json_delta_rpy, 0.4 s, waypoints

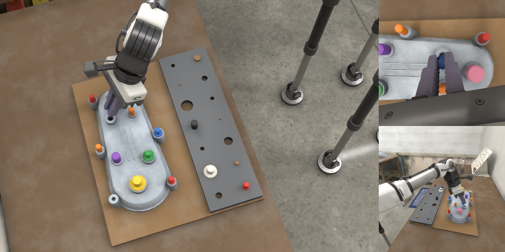R 878 93 97, 46 7 -89, 15 -99 0, 10. Base. Camera 885 649 1134, -14 -39 -91, -93 36 -1

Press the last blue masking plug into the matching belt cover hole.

{"arm": {"position": {"x": 9.8, "y": 0.6, "z": -15.5}, "rotation": {"roll": 0.0, "pitch": -0.1, "yaw": 0.0}, "grip": 0.00}}
